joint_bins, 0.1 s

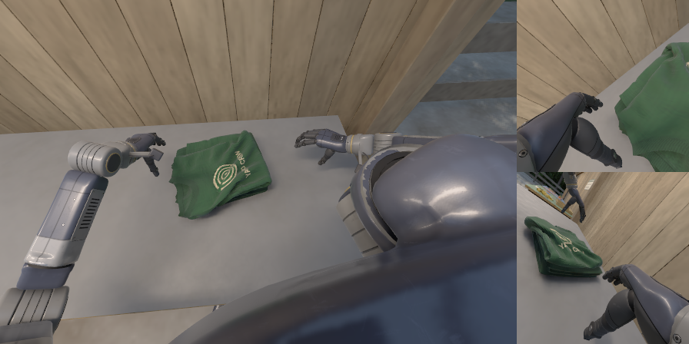R joints 99 89 -134 89 9 40 53, 384 -399 125, 36 26 -90, 74 51 44, 96, tips 16 -10 124, 21 102 125, 4 104 125, -12 104 122, -28 103 103. L joints 34 49 -67 90 34 -63 16, 583 80 167, 13 -6 -99, -90 42 -14, 96, tips 15 10 124, 21 -103 125, 4 -104 125, -12 -104 122, -28 -103 103. Torso joints 641. Base. Head -28 58. Camera 94 -34 687, 46 -25 -85, -47 -88 0

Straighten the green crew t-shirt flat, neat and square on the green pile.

122 130 129 127 128 128 131 191 128 133 128 128 127 129 128 126 128 128 126 128 128 128 128 126 128 128 127 125 128 130 199 129 125 128 128 131 129 128 130 128 128 129 128 128 128 128 128 128 128 128 128 128
